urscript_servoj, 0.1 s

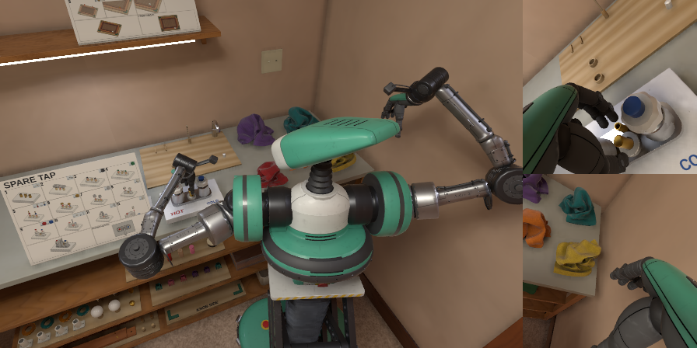R joints 47 117 21 122 123 -92 38, 301 -282 387, 0 0 -100, 100 0 0, 96, tips 15 -12 123, 21 106 124, 4 106 125, -13 107 122, -28 104 102. L joints 110 124 -91 142 68 -72 41, 337 432 97, -2 1 -100, -93 -36 2, 40, tips 15 -19 125, 24 -74 125, 6 -74 125, -10 -41 64, -22 -40 57. Torso joints 211. Base. Camera -545 193 920, 75 -4 -66, -5 -100 0
servoj([0.8152, 2.0368, 0.3655, 2.1317, 2.1547, -1.6067, 0.6561]) # right
rq_move(0) # right
set_thumb([0.015, -0.012, 0.123]) # right
set_index([0.021, 0.106, 0.124]) # right
set_middle([0.004, 0.106, 0.125]) # right
set_ring([-0.013, 0.107, 0.122]) # right
set_little([-0.028, 0.104, 0.102]) # right
servoj([1.9157, 2.1591, -1.5898, 2.4772, 1.1936, -1.2554, 0.7214]) # left
rq_move(149) # left
set_thumb([0.015, -0.019, 0.125]) # left
set_index([0.024, -0.074, 0.125]) # left
set_middle([0.006, -0.074, 0.125]) # left
set_ring([-0.010, -0.041, 0.064]) # left
set_little([-0.022, -0.040, 0.057]) # left
set_torso([0.211])
set_base([0.000, 0.000, 0.0000])

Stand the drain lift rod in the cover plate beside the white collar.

servoj([0.8148, 2.0363, 0.3646, 2.1321, 2.1541, -1.6062, 0.6565]) # right
servoj([1.9267, 2.1458, -1.5430, 2.4691, 1.2366, -1.2944, 0.7125]) # left
set_index([0.024, -0.073, 0.125]) # left
set_ring([-0.010, -0.041, 0.066]) # left
set_little([-0.022, -0.040, 0.059]) # left
set_base([0.000, 0.000, 0.0002])
